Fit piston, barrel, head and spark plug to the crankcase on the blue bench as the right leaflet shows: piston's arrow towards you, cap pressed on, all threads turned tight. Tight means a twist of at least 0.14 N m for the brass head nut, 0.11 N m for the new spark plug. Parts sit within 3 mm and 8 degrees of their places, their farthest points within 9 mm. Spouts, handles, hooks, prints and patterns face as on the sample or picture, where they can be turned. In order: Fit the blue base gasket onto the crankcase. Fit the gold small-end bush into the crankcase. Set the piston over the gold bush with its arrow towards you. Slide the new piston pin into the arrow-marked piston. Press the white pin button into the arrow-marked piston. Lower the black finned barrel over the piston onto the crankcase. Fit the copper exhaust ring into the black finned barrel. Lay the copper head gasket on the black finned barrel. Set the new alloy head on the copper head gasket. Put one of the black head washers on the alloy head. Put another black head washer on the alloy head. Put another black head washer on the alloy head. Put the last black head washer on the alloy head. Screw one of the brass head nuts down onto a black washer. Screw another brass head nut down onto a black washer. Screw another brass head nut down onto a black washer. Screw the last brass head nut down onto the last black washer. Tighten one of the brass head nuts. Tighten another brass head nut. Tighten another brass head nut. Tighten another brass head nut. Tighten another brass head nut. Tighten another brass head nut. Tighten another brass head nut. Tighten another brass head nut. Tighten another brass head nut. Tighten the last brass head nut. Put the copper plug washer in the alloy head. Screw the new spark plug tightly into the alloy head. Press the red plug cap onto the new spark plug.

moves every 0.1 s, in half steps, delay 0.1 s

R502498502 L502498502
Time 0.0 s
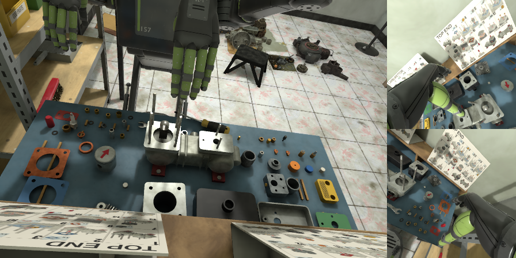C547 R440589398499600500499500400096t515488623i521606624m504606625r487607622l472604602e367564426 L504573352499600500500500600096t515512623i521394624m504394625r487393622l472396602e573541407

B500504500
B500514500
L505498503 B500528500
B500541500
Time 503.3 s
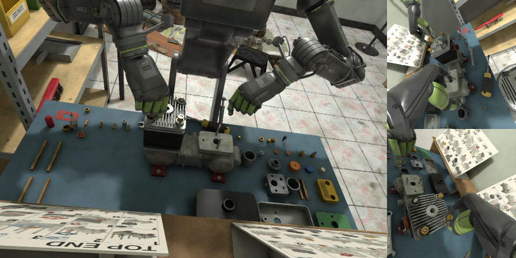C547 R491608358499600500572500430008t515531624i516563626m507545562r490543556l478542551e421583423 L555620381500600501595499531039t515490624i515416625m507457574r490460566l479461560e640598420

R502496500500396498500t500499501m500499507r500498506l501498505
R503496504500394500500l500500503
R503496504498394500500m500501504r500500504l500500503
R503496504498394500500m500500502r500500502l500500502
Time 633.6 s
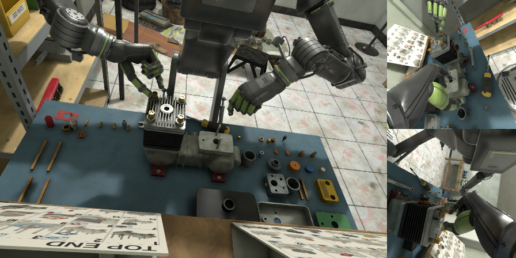C547 R491604376569557455559493581012t516527625i515565626m507544574r490540566l479539560e409571440 L555620380500600501595499531039t515490624i515416625m507457574r490460566l479461560e640598419

R495500495498444498500
R497502496498446500500
R500502498498452500500
R499502496498458500500
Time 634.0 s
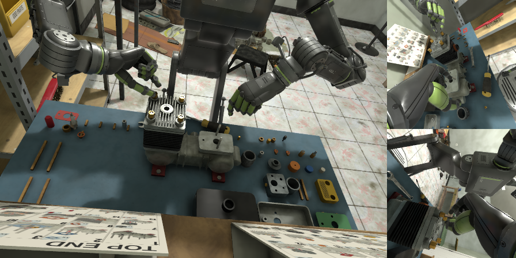C547 R490604375583554486520494598010t515530624i515565626m507544574r490540566l479539560e418578424 L555620380500600501595499531039t515490624i515416625m507457574r490460566l479461560e640598419

R500502498498468500500e534500455
R502502500498478502500
R500500502500488502500
hold
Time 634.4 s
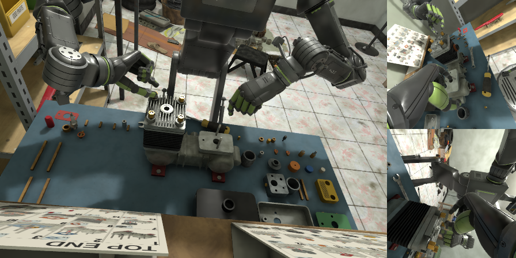C547 R490605375584554508494495600010t515530624i515565626m507544574r490540566l479539560e426579414 L555620380500600501595499531039t515490624i515416625m507457574r490460566l479461560e640598420

R500498502
hold
hold
R502498500498496500500
R502498500498492500500
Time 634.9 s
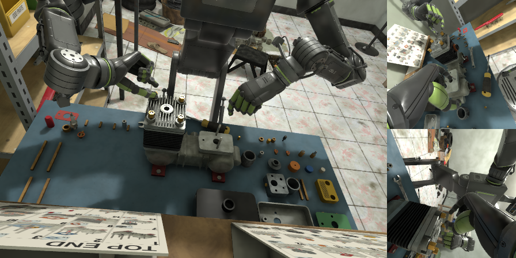C547 R490605375584554509492495600010t515530624i515565626m507544574r490540566l479539560e427579414 L555620380500600501595499531039t515490624i515416625m507457574r490460566l479461560e640598420

R502506502500492500500
R503516504
R501520504
R500518502
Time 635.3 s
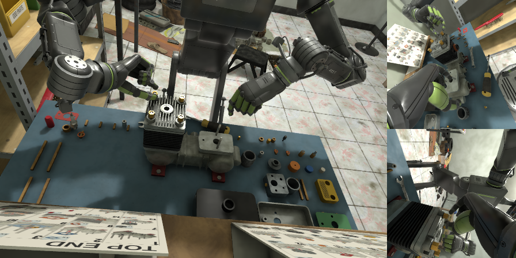C547 R490608375583554512488495599010t515530624i515565626m507544574r490540566l479539560e428580413 L555620380500600501595499531039t515490624i515416625m507457574r490460566l479461560e640598420

hold
hold
hold
Rt500504500i501493500
hold
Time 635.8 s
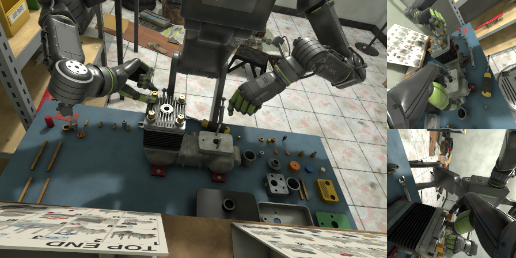C547 R490609375583554512488495599010t515530624i515565626m507544574r490540566l479539560e429581413 L555620380500600501595499531039t515490624i515416625m507457574r490460566l479461560e640598420

Rt500504500i501492500
Rt500504500i500497500
Rt500504500i500498499
Rt500501500i501493498
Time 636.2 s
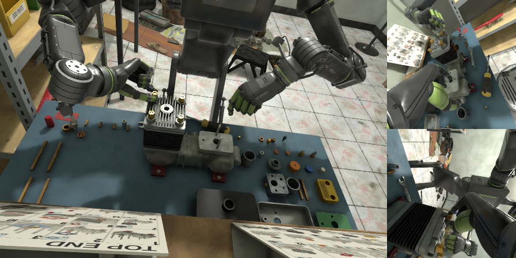C547 R490609375583554512488495599003t515534624i516560627m507544574r490540566l479539560e429581413 L555620380500600501595499531039t515490624i515416625m507457574r490460566l479461560e640598420

Rt502523490i505470487m500500499r500500498l500500498
Rt506543474i511451468m500500497r500500497l500500497
Rt510553458i515444449r500500497
R500500500500504500500m500500497r500500497l501500497
R501498504500512500500t510551460i516443448m500500497r500500497
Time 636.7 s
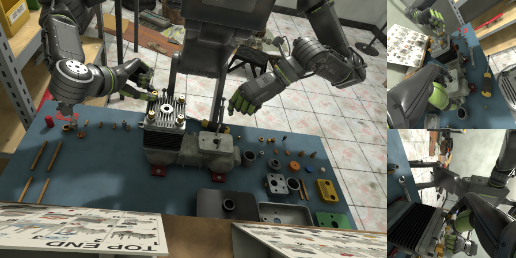C547 R490609375583554512489495599000t515538623i516558626m507544571r490540563l479539557e429581413 L555620380500600501595499531039t515490624i515416625m507457574r490460566l479461560e640598420

R500496510500522500500t509547463i516440447m500500497r500500497l501501498
R499494515500526500500t509545465m500500497r500500497l500500498
R501496514498528500500
R501496514500528500500m500500497r500501497l500500498e467490539
